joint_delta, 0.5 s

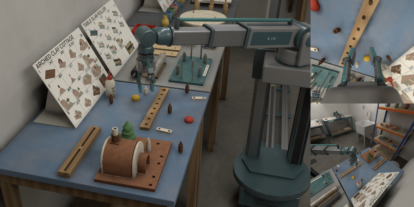R joints 51 98 151 151 0 -98 -82, 523 -587 115, 0 0 -100, 51 -86 0, 37. Torso joints 592. Base. Camera 1973 -141 942, -83 -23 -51, -27 96 0

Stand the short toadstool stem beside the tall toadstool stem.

R595490481481495505410500
